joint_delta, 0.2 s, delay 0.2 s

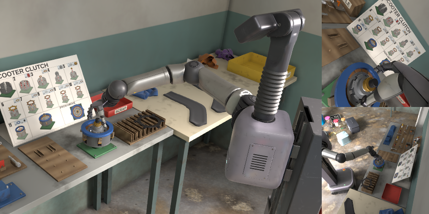R joints 104 44 62 77 67 60 -105, 639 -265 126, 0 0 -100, 85 -52 0, 81, tips 13 -9 104, 20 84 105, 5 86 105, -8 34 55. Torso joints 762. Base. Camera 219 1015 919, 12 -88 -47, -98 -18 10

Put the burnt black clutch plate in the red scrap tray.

R581605489632493550493469t500515501i500485500m500480500r500500499 B500500500
